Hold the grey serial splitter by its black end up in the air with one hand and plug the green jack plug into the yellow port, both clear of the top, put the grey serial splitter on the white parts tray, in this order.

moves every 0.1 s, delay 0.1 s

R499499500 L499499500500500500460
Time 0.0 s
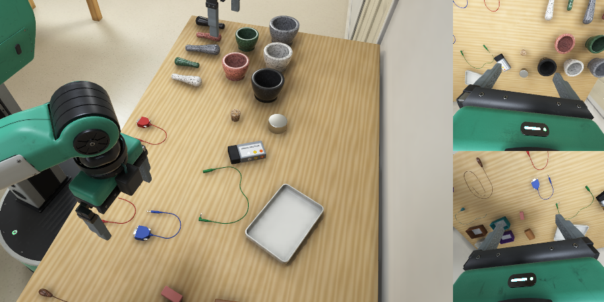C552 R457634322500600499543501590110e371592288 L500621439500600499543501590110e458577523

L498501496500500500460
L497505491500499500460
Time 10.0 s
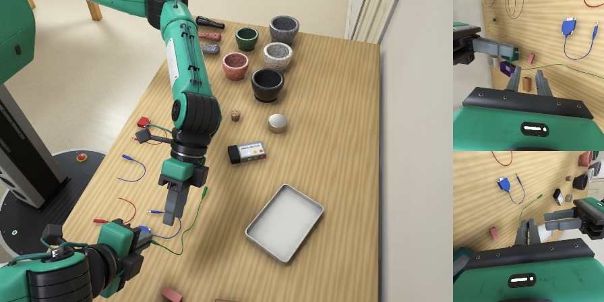C552 R462660318529573561532432566005e352622280 L474660329478577440526563573043e463615452

L526520553519486489521e508475521
Re503502501 L525519551518485489500e505477517
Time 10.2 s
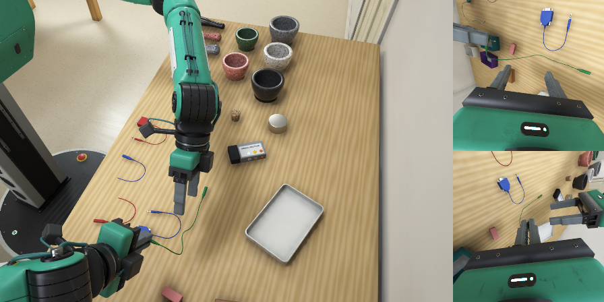C552 R462660318529573561532432566005e352622280 L479665341490586451523550583075e465609458

L525518551518485489500e503479514
L524516551516485488500e502480513
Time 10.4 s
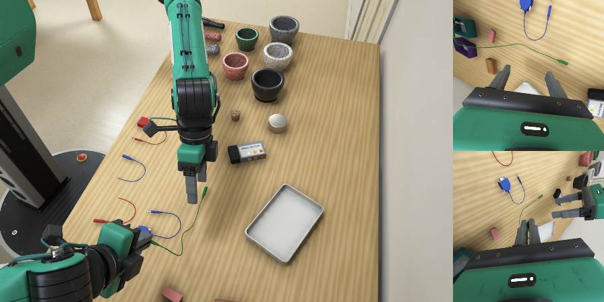C552 R462659318529573561532432566005e352622280 L486670353505593465515535593074e467601464

L524518552516485487500e501484512
L525517552515484486500e501489507
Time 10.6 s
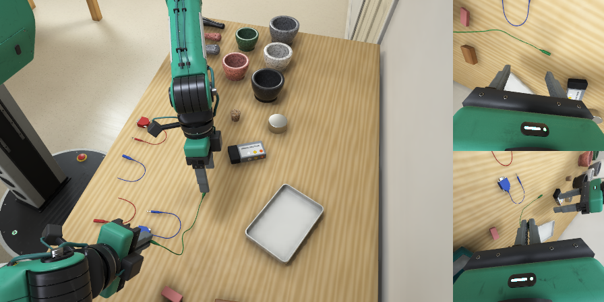C552 R462660318529573561532432566005e352622280 L491674365517596476507523597074e467598467

L526516552514484485500e500488507
L525516552513484484500
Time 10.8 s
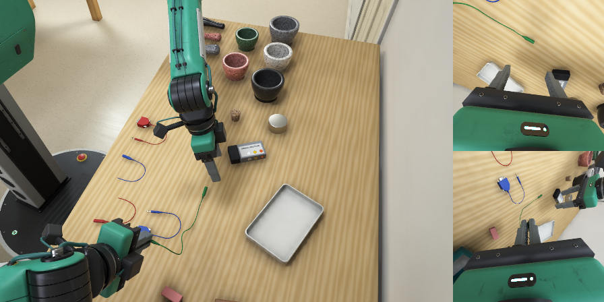C552 R462660318529573561532432566005e352622280 L495677373526596486500515599074e467596468

L524514551512485483500
L520511542510488485500
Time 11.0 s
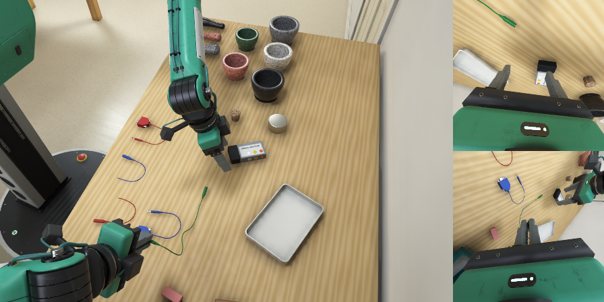C552 R462660318529573561532432566005e352622280 L501680383538593498489506599074e467594470

L513508529506492490500
L506504516503495495500e500501497
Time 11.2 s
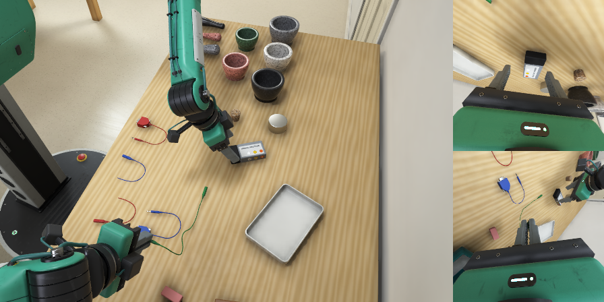C552 R462660318529573561532432566005e352622280 L505683393548588508481501598074e468594472

L501501507502498498500
hold
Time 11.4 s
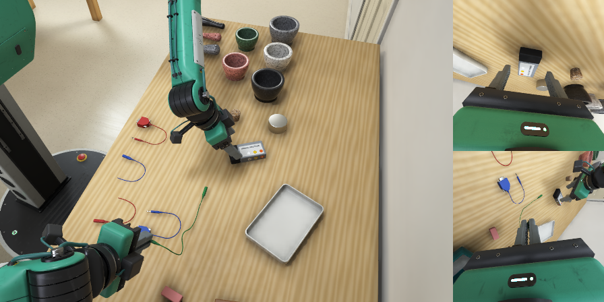C552 R462660318529573561532432566005e352622280 L506684394549587510479500598074e468593471

hold
hold
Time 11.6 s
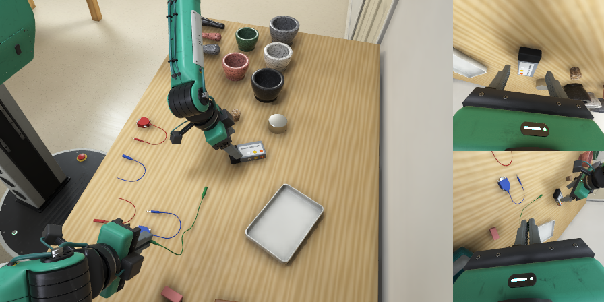C552 R462660318529573561532432566005e352622280 L506684394549587511479500598074e468593471

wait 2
L499500500
hold
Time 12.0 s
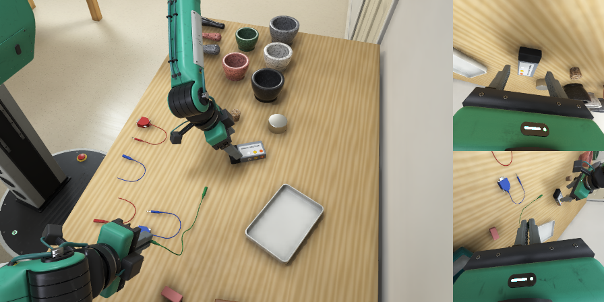C552 R462660318529573561532432566005e352622280 L506684394549587511479500598074e468593471

hold
hold
L499505501499500500494
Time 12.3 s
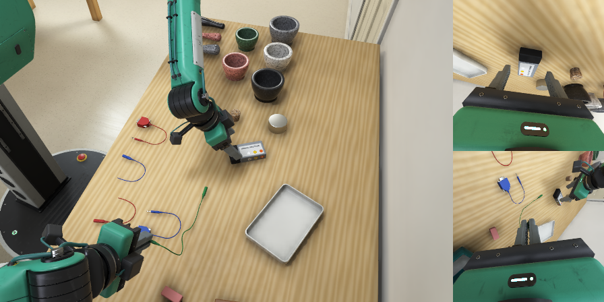C552 R462660318529573561532432566005e352622280 L506684394549587511479500598074e468593471

L499511501
L499519501
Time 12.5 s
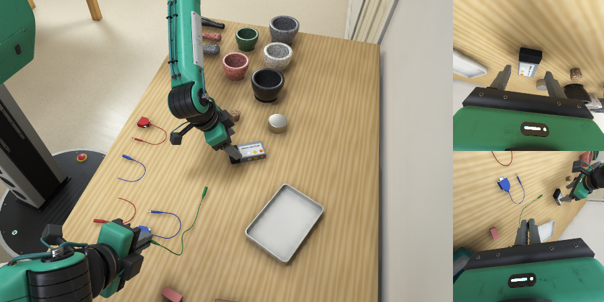C552 R462660318529573561532432566005e352622280 L506686394549587510479500598068e468595471

L499522500
L499521501
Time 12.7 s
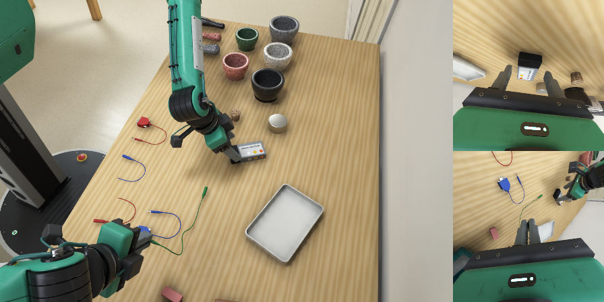C552 R462660318529573561532432566005e352622280 L506690394549587510479500598068e468598470

L500514501e499508493
L499508502e499503495
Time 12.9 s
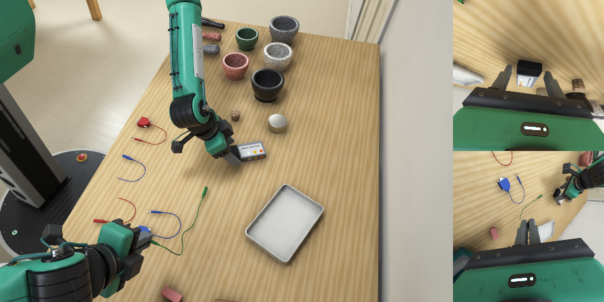C552 R462660318529573561532432566005e352622280 L506694394549587510479500598068e468600469

Le500504497
hold
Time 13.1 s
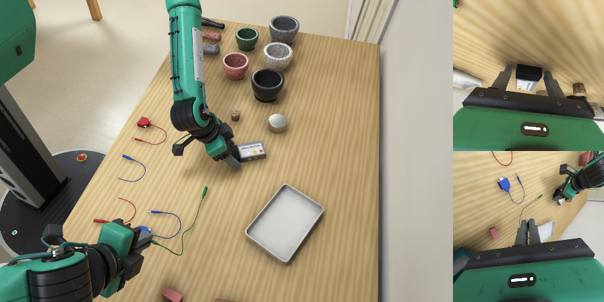C552 R462660318529573561532432566005e352622280 L506696394549587510479500598068e468600469

L500499501
hold
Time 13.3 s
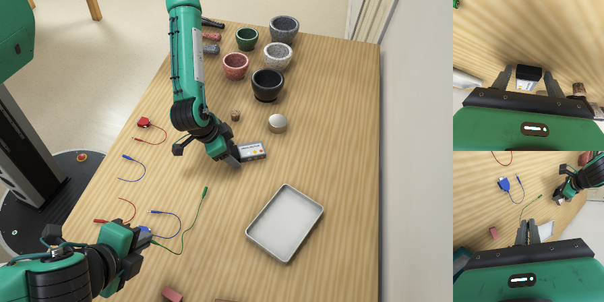C552 R462660318529573561532432566005e352622280 L505695394549587510479500598068e468600469

L500498500500500500460
L499498501500500499460
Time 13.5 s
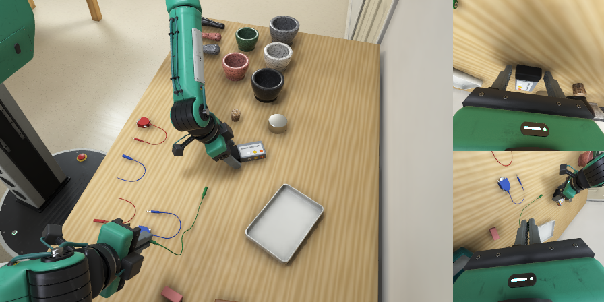C552 R462660318529573561532432566005e352622280 L506696394549587510479500598068e468600469

L499499501500500499460
L499499501500500500490
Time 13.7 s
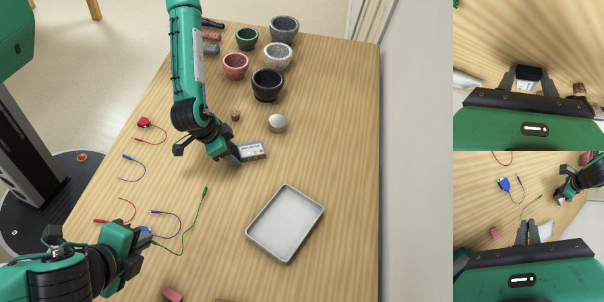C552 R462660318529573561532432566005e352622280 L506695394549586510479500598050e468600469

L500499501500500500490
L500499501500500500490
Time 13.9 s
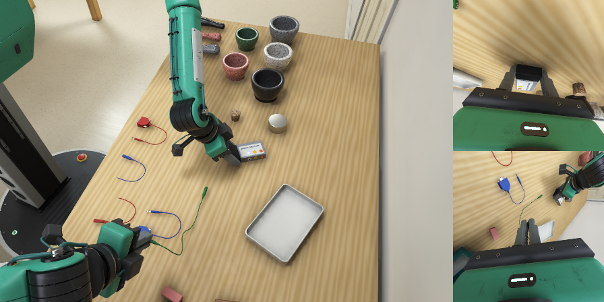C552 R462660318529573561532432566005e352622280 L505695394549587510479500598050e468600469

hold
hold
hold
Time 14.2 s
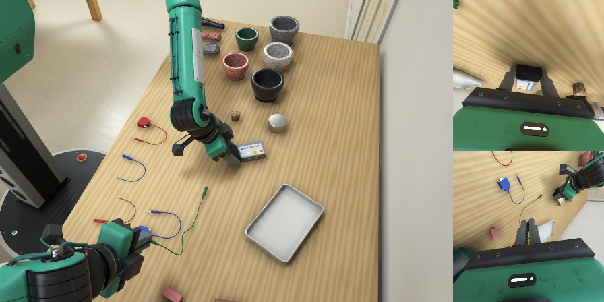C552 R462660318529573561532432566005e352622280 L506695394549587510479500598050e468600469

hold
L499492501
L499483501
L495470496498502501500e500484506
